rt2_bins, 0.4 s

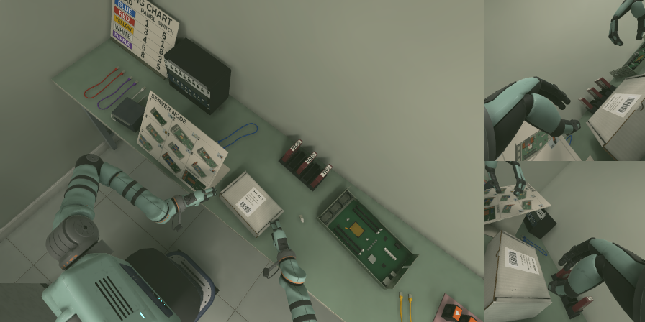R 496 -156 1049, 34 41 -85, 54 65 53, 30, tips 12 18 105, 17 61 105, 4 60 105. L 422 104 1053, 63 -22 -74, -70 25 -67, 30, tips 12 -18 104, 18 -61 105, 4 -61 105. Base. Camera 197 -113 2149, 35 19 -92, 67 -73 10

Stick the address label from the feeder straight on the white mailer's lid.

0 127 128 128 128 128 128 159 128 128 128 128 128 128 128 128 128 126 129 129 128 128 128 160 128 128 128 128 128 128 128 128 128 128 128 128
